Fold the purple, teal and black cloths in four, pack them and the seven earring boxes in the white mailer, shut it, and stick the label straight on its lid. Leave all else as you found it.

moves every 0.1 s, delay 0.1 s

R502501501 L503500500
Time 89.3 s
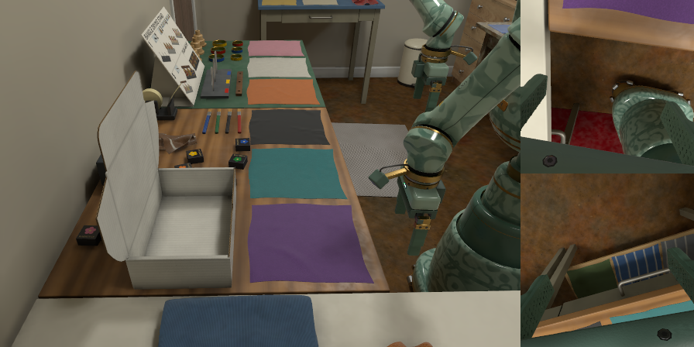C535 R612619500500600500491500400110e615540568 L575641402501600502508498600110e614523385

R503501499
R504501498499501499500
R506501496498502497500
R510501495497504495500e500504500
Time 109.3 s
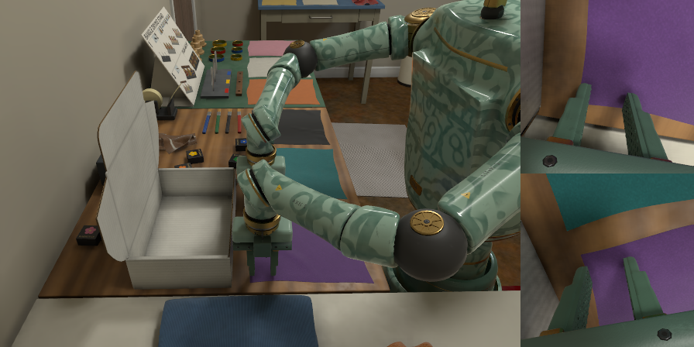C535 R501659443500600500600500499032e528589510 L501659391500600500600500499032e555594343

R501501500 L501501500
R501503500 L501503500
R500504500 L500504500
R500504500 L500504500
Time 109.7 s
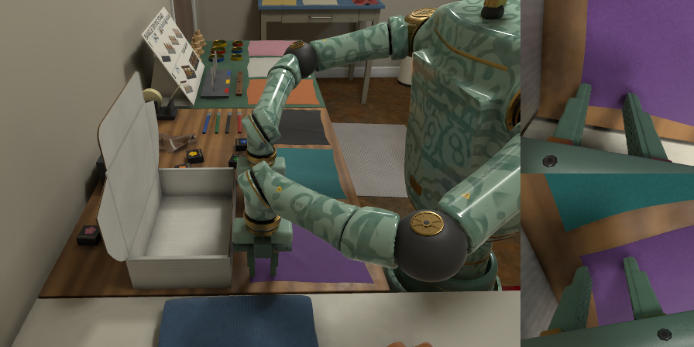C535 R501660443500600500600500499032e528589510 L501660391500600500600500499032e555594343

R501504500 L501504501
R501504500 L501504501
hold
R500501500
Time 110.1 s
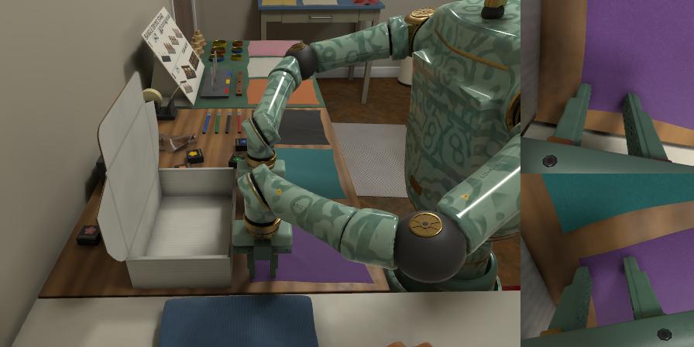C535 R502662443500600500600500499032e528591509 L501661391500600500600500499032e555595344

hold
hold
R500500500
R500501500
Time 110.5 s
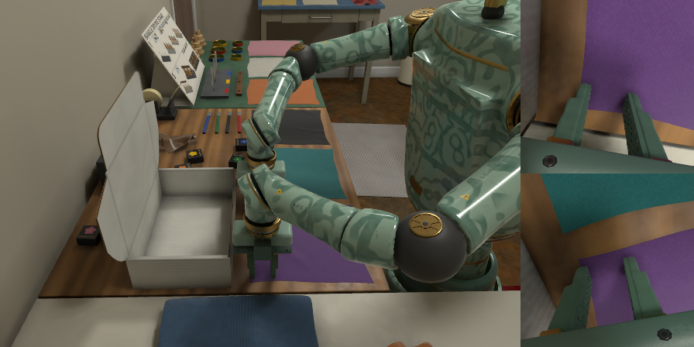C535 R501662443500600500600500499032e528591509 L501661391500600500600500499032e555595344

hold
R501502500 L501501500
hold
hold
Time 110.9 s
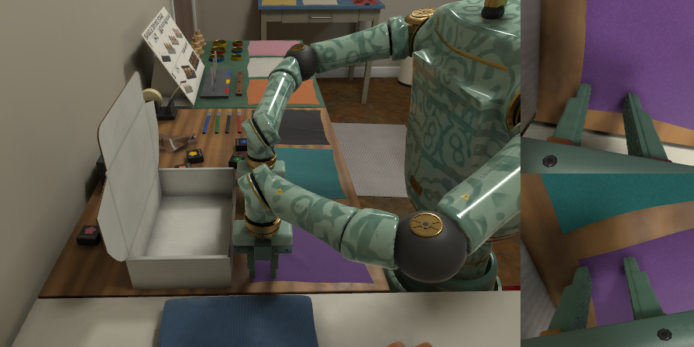C535 R502662443500600500600500499032e528591509 L501661391500600500600500499032e555595344

R501502500500500500495 L501501500500500500495
R502502500500500500490 L502501500500500500490
R503502501 L503501500
R503502501500500500497 L503501500500500499497
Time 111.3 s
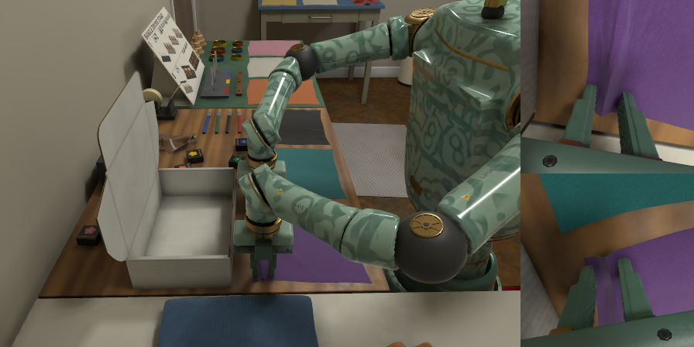C535 R502662443500600500600500499022e528591509 L501661391500600500600500499022e555595344

R503502500 L503501500
R503502500500500500496 L503501500500500500496
R504502500 L503501499
R503502500500500500496 L503501499500500500496
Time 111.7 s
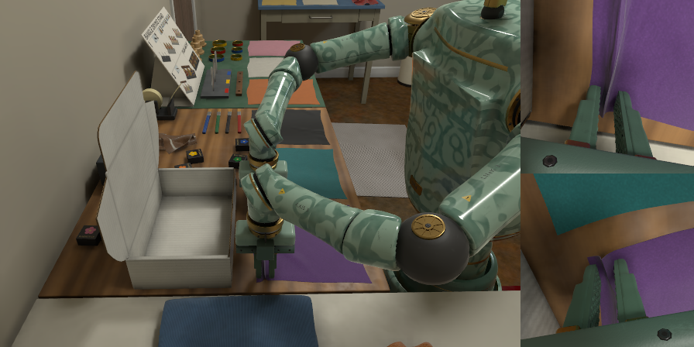C535 R503662443500600500600500499015e528591509 L502661391500600500600500499015e555595343

R503502501 L503501500
R503502501500500500497 L503501500500500499497
R504502500 L503501500
R503502500500500500497 L503501500500500500497
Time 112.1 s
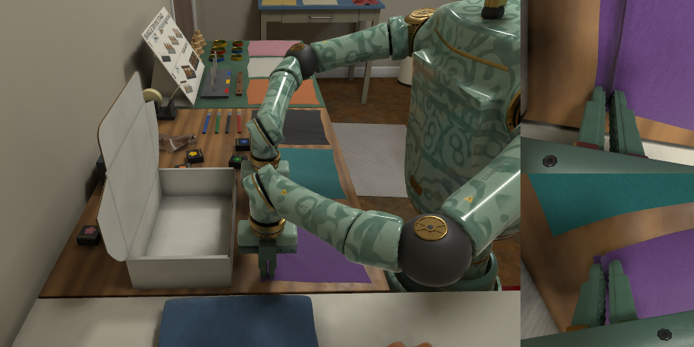C535 R504662443500600500600500499006e528591510 L503661391500600500600500499006e556595342

R504502500 L503501499
R504502500500500499505 L503501499500500500505
hold
hold
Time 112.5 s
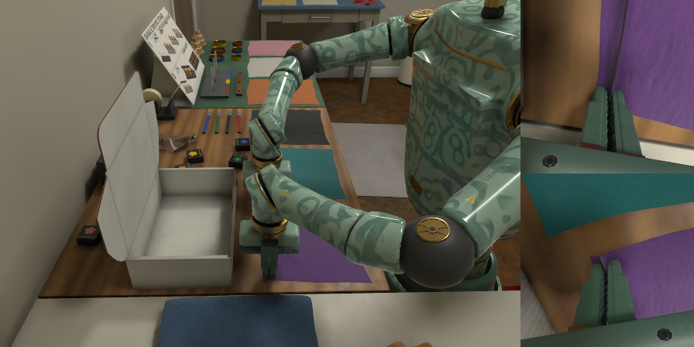C535 R505662443500600500600500499004e528591510 L504661391500600500600500499003e556595342

R501502500500500500495 L501501500500500500495
hold
hold
hold
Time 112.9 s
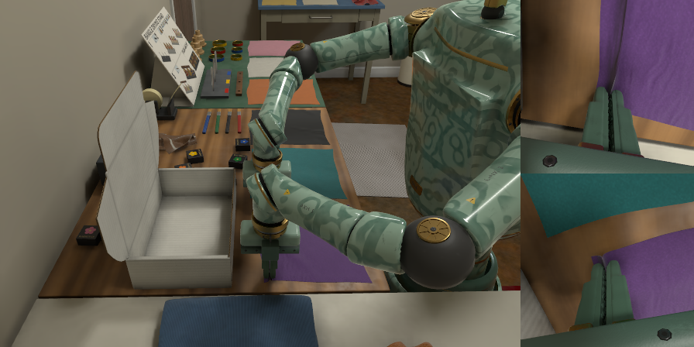C535 R505662443500600500600500499002e528591510 L504661391500600500600500499002e556595341

hold
hold
hold
hold
